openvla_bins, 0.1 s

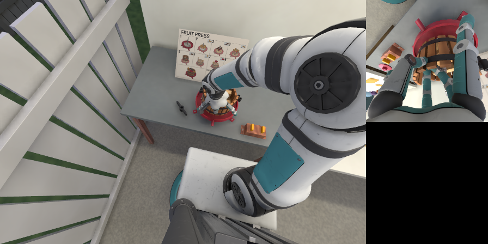R 179 -81 774, 27 25 93, 23 -95 20, 4, tips 0 -10 145, 95 -31 143, 6 9 145, -6 8 145, -89 -29 145. Base. Camera 843, 0 -42 -91

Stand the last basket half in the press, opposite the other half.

128 128 129 128 128 128 25 128 128 128 128 128 128 128 128 128 128 128 128 128 128 128 128 128 128
